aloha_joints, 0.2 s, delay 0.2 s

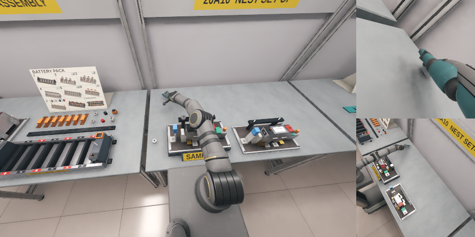R joints 1 82 34 40 -60 17 26, 738 161 -6, 22 6 -97, 94 25 22, 16, tips 47 87 62, 21 112 91, 3 120 94. Torso joints 577. Base. Head -6 53. Camera 14 152 691, 60 -6 -80, -10 -100 0
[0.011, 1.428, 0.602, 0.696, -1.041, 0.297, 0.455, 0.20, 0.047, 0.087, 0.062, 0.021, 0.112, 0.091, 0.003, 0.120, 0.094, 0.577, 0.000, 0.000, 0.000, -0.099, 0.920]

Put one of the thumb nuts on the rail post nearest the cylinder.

[0.028, 1.302, 0.494, 0.904, -1.064, 0.243, 0.606, 0.01, 0.047, 0.087, 0.063, 0.021, 0.111, 0.091, 0.005, 0.111, 0.100, 0.576, 0.000, 0.000, 0.000, -0.098, 0.920]
